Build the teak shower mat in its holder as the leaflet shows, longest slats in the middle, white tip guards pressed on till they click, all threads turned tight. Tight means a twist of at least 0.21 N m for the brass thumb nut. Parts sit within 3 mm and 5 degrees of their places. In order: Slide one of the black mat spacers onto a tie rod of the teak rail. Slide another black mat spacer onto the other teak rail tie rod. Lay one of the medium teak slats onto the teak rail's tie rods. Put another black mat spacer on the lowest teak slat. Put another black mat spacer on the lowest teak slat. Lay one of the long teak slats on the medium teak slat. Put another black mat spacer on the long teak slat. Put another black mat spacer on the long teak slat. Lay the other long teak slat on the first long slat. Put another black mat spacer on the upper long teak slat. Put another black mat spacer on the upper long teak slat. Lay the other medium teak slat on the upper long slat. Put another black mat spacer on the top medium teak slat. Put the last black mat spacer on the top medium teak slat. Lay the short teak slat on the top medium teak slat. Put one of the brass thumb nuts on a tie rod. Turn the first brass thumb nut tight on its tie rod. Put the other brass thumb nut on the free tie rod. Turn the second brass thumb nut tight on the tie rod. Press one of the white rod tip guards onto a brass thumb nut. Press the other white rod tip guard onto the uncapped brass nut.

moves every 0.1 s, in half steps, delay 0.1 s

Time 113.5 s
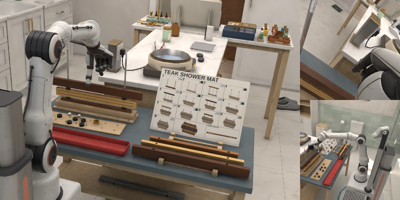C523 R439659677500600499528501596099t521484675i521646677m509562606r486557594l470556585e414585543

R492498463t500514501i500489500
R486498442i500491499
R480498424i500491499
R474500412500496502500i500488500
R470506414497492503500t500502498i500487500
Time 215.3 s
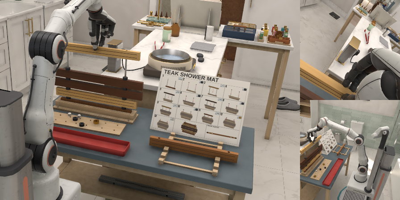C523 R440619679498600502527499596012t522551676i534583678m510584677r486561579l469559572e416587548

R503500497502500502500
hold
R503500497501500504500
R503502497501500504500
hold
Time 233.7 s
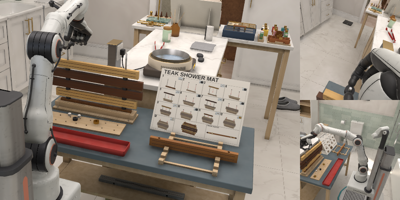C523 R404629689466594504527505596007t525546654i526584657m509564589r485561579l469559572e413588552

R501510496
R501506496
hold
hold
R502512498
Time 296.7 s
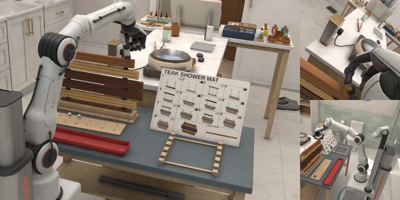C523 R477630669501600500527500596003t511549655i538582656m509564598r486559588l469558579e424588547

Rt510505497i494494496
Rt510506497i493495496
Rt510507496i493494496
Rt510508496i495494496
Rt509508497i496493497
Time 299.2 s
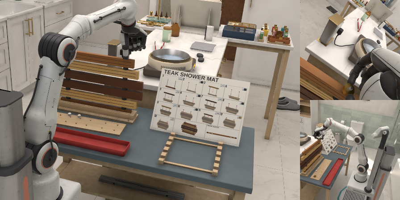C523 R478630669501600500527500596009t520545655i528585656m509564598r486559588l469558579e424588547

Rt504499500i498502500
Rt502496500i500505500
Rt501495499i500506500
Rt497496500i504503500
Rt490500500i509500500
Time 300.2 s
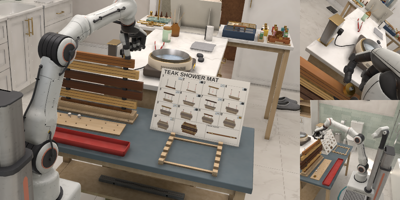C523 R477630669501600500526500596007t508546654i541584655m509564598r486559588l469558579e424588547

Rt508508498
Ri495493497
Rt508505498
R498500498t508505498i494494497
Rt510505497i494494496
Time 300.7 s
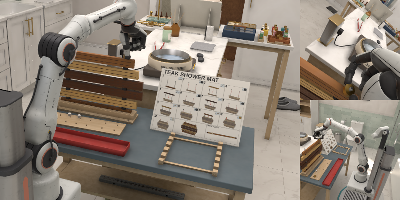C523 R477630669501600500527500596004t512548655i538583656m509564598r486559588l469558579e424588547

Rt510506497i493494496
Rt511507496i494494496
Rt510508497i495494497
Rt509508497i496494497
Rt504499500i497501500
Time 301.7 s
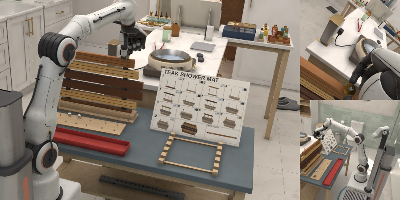C523 R477630669501600500526500596017t523539655i527591656m509564598r486559588l469558579e424588547

Rt486506500i513494500
Rt491506500i509494500
Rt498508500i501493499
Rt505510498i496491497
Rt507511498i494490497
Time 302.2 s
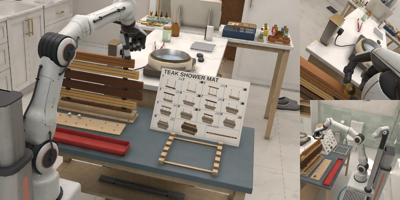C523 R477630669501600500526500596004t509548655i540583655m509564598r486559588l469558579e424588547

Rt507506498i495493497
Rt508505498
Rt508505497i494494496
Rt509505497i494494496
Rt510506497i494494496
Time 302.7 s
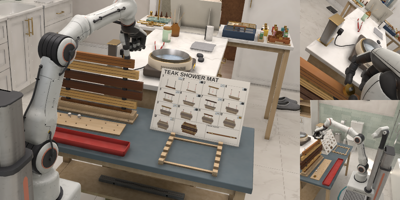C523 R477630669501600500527500596005t513547655i536583656m509564598r486559588l469558579e424588547

Rt510507496i494494496
Rt510507496i494494496
Rt510508496
Ri498493497
Rt503498500i498503500
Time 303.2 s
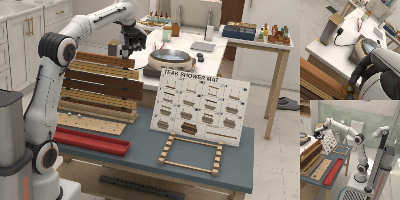C523 R478630669501600500527500596009t522544655i526585655m509564598r486559588l469558579e424588547

Rt501495500i499506500
Ri500506500
Rt496497500i505503500
Rt490501500i511499500
Rt486505500i514495500
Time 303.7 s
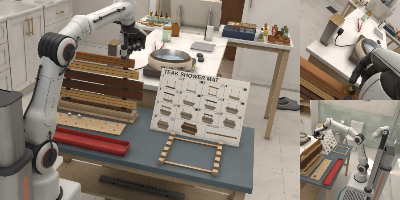C523 R477630669501600500526500596017t521539655i528591655m509564598r486559588l469558579e424588547

Rt487506500i511494500
Rt495507499i504493499
Rt502509499i497491498
Rt507511498i494490497
Rt508507499
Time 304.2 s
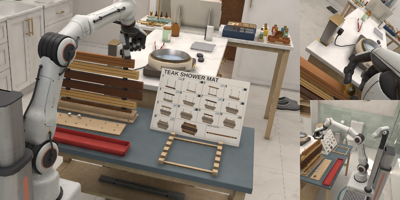C523 R477630669501600500527500596003t509549654i539582655m509564598r486559588l469558579e424588547

Ri496493497
Rt508505498i495494497
Rt509505497i494494496
Rt510505497i494495496
Rt511506496i494494496
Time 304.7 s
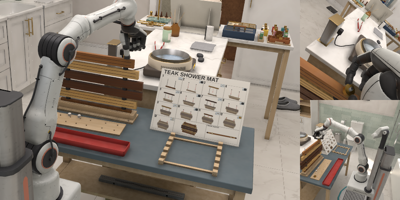C523 R477630669501600500527500596006t514547655i535583656m509564598r486559588l469558579e424588547

Rt510507497i494494497
Rt510508497i495494497
hold
Rt504499499i497502500
Rt502497499i498504500
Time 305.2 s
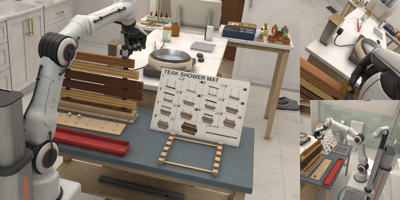C523 R478630669501600500527500596010t523544655i526586656m509564598r486559588l469558579e424588547

Rt501495500i499505500
Rt498497500i503503500
Rt492499500i509501500
Rt487503500i513497500
Rt486506500i513494500
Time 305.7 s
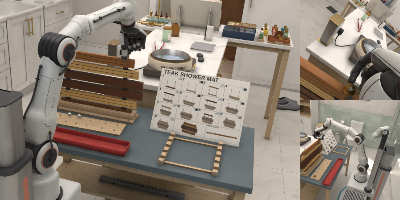C523 R477630669501600500526500596016t518540655i532591656m509564598r486559588l469558579e424588547

Rt492507500i507494500
Rt500508499i500492498
Rt506510498i495491497
Rt507510498i494490497
Rt507506498i495493497
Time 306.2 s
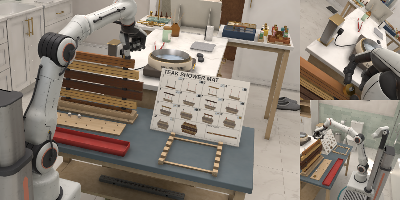C523 R477630669501600500527500596002t510549654i539582655m509564598r486559588l469558579e424588547

Rt508506498i495494497
Rt508505497i494494496
Rt510505497i494494496
Rt510506497i494494496
Rt510507497i494494496
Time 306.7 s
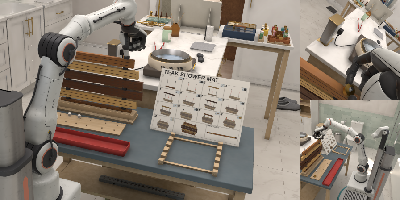C523 R477630669501600500527500596007t515546655i534584656m509564598r486559588l469558579e424588547

Rt510508496i495494496
Rt509508496i496493496
hold
Rt502498500i498502500
Rt500495500i499505500
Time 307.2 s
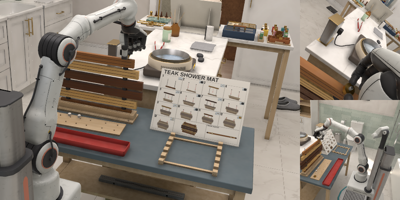C523 R477630669501600500527500596010t524544655i526586656m509564598r486559588l469558579e424588547

Rt499495500i501505500
R498498498t494498500i506502500
Rt488502500i511498500
Rt486505500i514495500
Rt490506500i510494500
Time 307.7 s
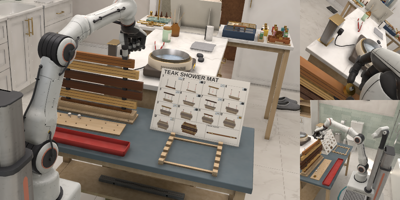C523 R477630669501600500526500596015t515541655i534589656m509564598r486559588l469558579e424588547

Rt497507499i503493499
Rt503509498i496491497
Rt507511498i494490497
Rt508507499i495493497
Ri495494497
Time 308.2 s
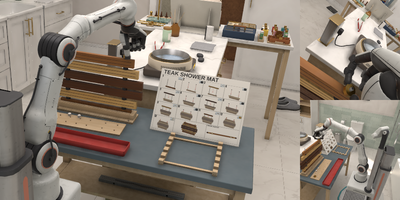C523 R477630669501600500526500596002t510550654i539581656m509564598r486559588l469558579e424588547

Rt508505497i495494496
Rt508505497i494494496
Rt509505497i494494496
Rt510506497i494495496
Rt510507496i495494496
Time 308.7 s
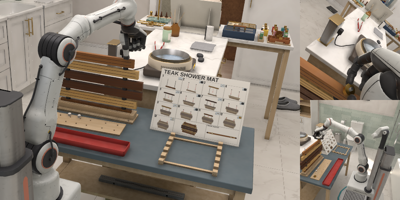C523 R477630669501600500527500596007t516546655i533584656m509564598r486559588l469558579e424588547

Rt509508496i495493496
Rt507508497
Rt502499500i497502500
Rt501496500i499505500
Rt500495500i500505500
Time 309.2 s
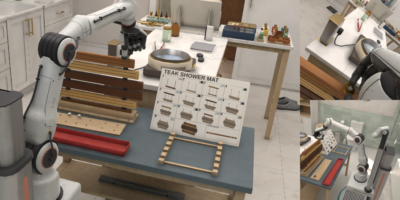C523 R477630669501600500527500596011t524543655i525587656m509564598r486559588l469558579e424588547

Rt497496500i504503500
Rt490500500i509500500
Rt486504500i513496500
Rt487506500i512494500
Rt494507499i506493499
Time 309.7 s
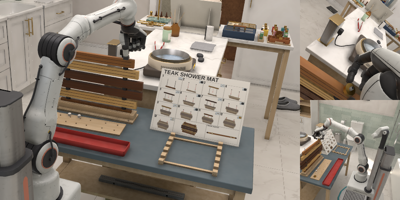C523 R477630669501600500526500596013t512542655i537589656m509564598r486559588l469558579e424588547

Rt501509499i499492498
Rt506511498i495490497
Rt508508499i495492497
Ri495494497
Rt508504498i495494497
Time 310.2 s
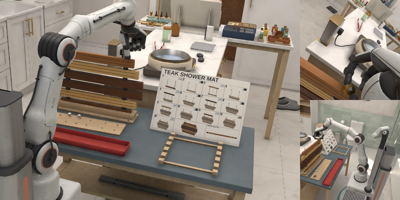C523 R477630669501600500527500596001t511550655i539581655m509564598r486559588l469558579e424588547

Rt508504497i494495496
Rt509505497i494495496
Rt510506497i494495496
Rt510506497i495494497
Rt509507497i495493497
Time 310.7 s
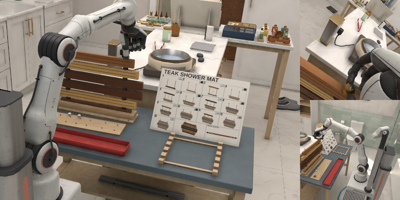C523 R477630669501600500527500596007t518546655i532585656m509564598r486559588l469558579e424588547

Rt508508497i496493497
Rt504499500i497501500
Rt502497500i498503500
Rt501495500i499505500
Rt499496499i502504499
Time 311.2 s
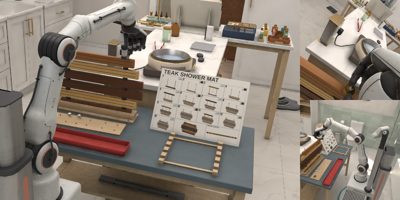C523 R477630669501600500527500596013t524542655i525588656m509564598r486559588l469558579e424588547

Rt493499500i507502500
Rt487503500i512498500
Rt485506500i513494500
Rt491506500i509493500
Rt499507499i502493499
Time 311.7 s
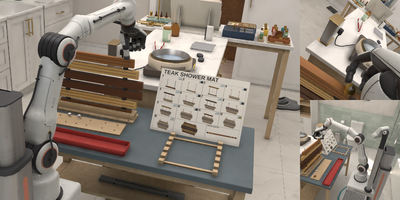C523 R477630669501600500526500596011t509544655i540587656m509564598r486559588l469558579e424588547

Rt505510498i496491497
Rt507511497i494490496
Rt507506499i495493497
Ri495494497
Rt508504498i494495497
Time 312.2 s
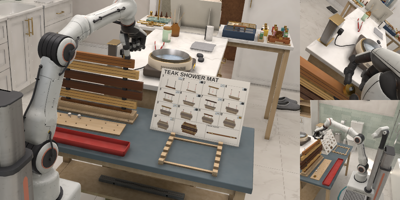C523 R477630669501600500527500596002t511550655i539582655m509564598r486559588l469558579e424588547

Rt509504497i494495496
Rt510505497i494495496
Rt510506497i494494496
Rt509507497i494494497
Rt508507497i495493497
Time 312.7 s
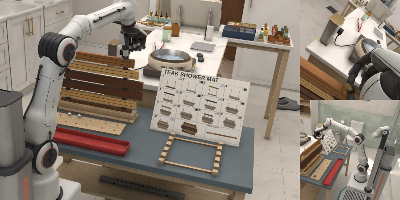C523 R477630669501600500527500596008t519545655i530585656m509564598r486559588l469558579e424588547

Rt507508497
Rt503498500i499502500
Rt501495500i500505500
Ri501505499
R498500498t495497500i504503500
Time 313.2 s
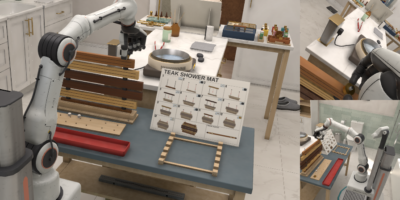C523 R477630669501600500527500596014t524541655i525589656m509564598r486559588l469558579e424588547

Rt489501500i510499500
Rt485505500i513495500
Rt488506500i512494500
Rt495507499i504493499
Rt503509498i498492498
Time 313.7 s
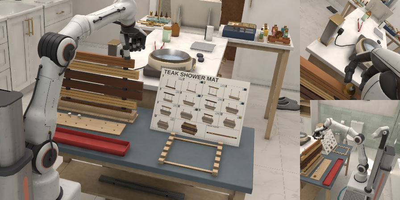C523 R477630669501600500526500596009t508544655i541586656m509564598r486559588l469558579e424588547

Rt507511498i494490497
Rt508507499
Ri495494497
Rt507505498
Rt508505497i494495496
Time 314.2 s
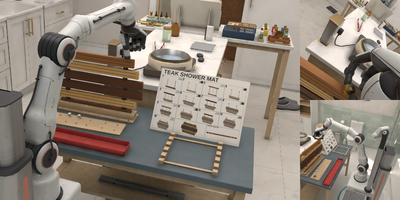C523 R477630669501600500527500596002t512549655i538582656m509564598r486559588l469558579e424588547

Rt510505497i494495496
Rt510505497i493495496
Rt510506496i494494496
Rt509507496i495493496
Rt508508497
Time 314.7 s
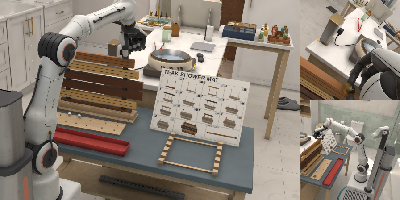C523 R477630669501600500527500596009t520545655i528586656m509564598r486559588l469558579e424588547

Rt504499500i498501500
Rt502497500i499504500
Rt501495500i499505500
Rt498497500i503504500
Rt491499500i508501500
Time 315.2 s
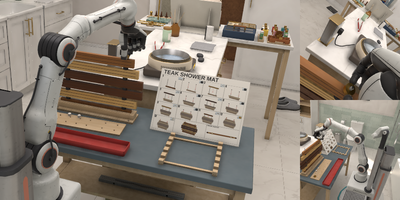C523 R477630669501600500527500596016t524540655i525590656m509564598r486559588l469558579e424588547

Rt486503500i513497500
Rt486506500i513494500
Rt492507500i507493500
Rt500508499i500492498
Rt506510498i495490497
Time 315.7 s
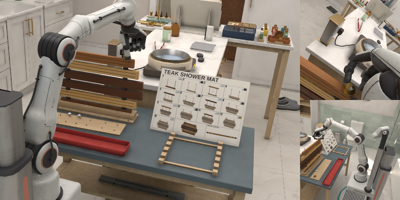C523 R477630669501600500526500596007t507546655i541584656m509564598r486559588l469558579e424588547

Rt507510497i494491496
Rt507506498i495494497
Rt507505498
Rt508504498i495494497
Rt509505498i494495497
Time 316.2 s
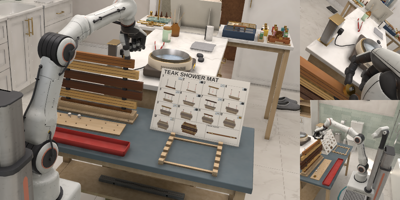C523 R477630669501600500527500596003t512549655i537582655m509564598r486559588l469558579e424588547

Rt511505497i494495496
Rt511506496i494495496
Rt511507496i495494496
Ri496493497
Rt507509497i498493497
